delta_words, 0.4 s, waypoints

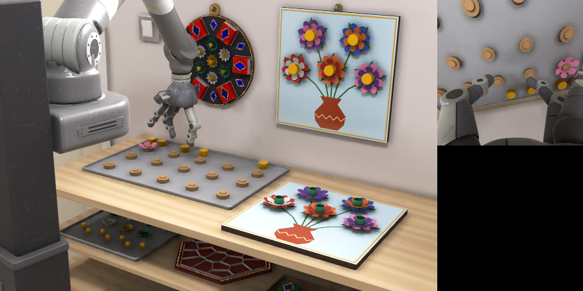R -115 629 1946, -1 100 3, -65 -3 76, 68, tips 0 -46 175, 30 125 157, 0 45 178, -30 123 159. Base. Camera 1527, 0 32 95, 100 -1 0

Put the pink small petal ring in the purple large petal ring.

R left 109 down 14 away 112 ccw 3 tipleft 1 open 1t500500500i500500500m500500500r500502498 B500500500
